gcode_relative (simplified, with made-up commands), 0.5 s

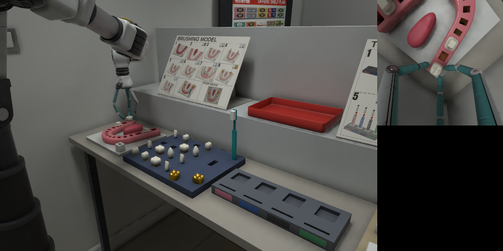R 650 -3 39, 0 0 -100, 21 98 0, 39, tips 0 -38 199, 17 10 200, -17 10 199. Base. Camera -445 -721 466, 88 32 -36, 33 -94 -3

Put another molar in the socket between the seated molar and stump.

G91 G1 X-43.5 Y-47.1 Z40.9 A0.1 B-0.4 C14.6 S38.9
